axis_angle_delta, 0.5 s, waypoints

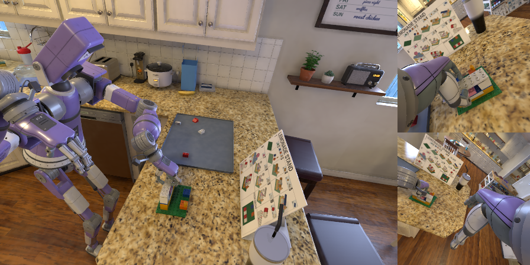R 382 -335 388, 0 0 -100, 100 0 0, 96, tips 15 -12 123, 21 106 124, 4 106 125, -13 107 122. L 568 -109 89, 0 -7 -100, -100 -8 0, 16, tips 17 -25 107, 17 -67 108, 7 -45 63, -10 -43 56. Base. Camera 782 -641 782, -15 80 -58, 97 24 8

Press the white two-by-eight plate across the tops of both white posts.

right position: 0.0 0.0 0.0
left position: 0.1 0.1 1.6; rotation: 1.00 0.07 0.01 4.1; gripper: 2.2; thumb: -0.1 0.3 0.0; index: -0.1 -0.5 0.0; middle: 0.0 0.1 0.5; ring: 0.0 0.2 0.4
base: 0.0 0.0 0.0
